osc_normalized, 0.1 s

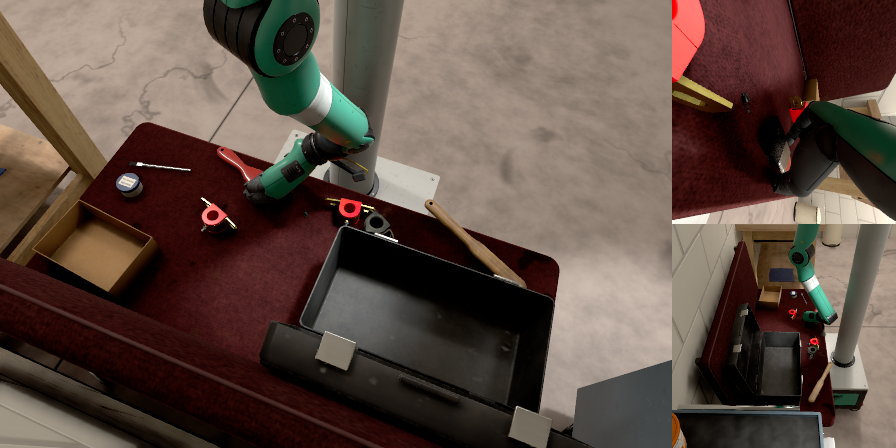R 70 -150 17, -25 -65 -72, 94 -35 0, 35, tips 20 21 153, 21 98 154, 8 55 93. Camera 543 188 844, -46 -15 -88, -36 93 2

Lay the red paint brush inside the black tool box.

[0.000, 0.000, 0.000, 0.000, 0.000, 0.000, 0.53, 0.000, 0.008, 0.000, 0.000, 0.000, 0.000, 0.000, 0.000, 0.000]
